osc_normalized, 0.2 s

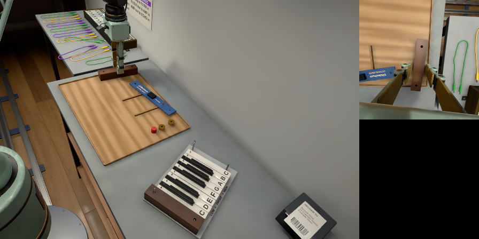R 683 326 62, 0 1 -100, 22 98 1, 49. Base. Camera 142 -604 732, 55 48 -69, 74 -66 13

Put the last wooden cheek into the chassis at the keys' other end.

[0.000, 0.000, 0.000, 0.000, 0.000, 0.000, 0.68, 0.000, 0.000, 0.000]
